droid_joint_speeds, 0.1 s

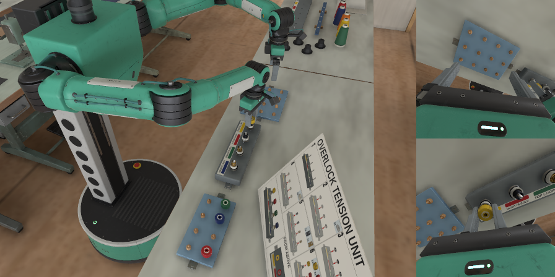R joints 95 -2 -105 72 -81 77 -94, 607 119 74, 0 0 -100, -25 -97 0, 28. L joints 99 54 -96 92 -85 91 -125, 627 346 169, 0 0 -100, 27 -96 0, 110. Torso joints 626. Base. Camera 799 -753 848, -28 66 -70, 93 37 -2

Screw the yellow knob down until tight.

[0.05, 0.00, -0.07, 0.04, 0.04, -0.08, 2.07, 0.79, 0.00, 0.00, 0.00, 0.00, 0.00, 0.00, 0.00, 0.00, 0.000, 0.000, 0.000, 0.00]
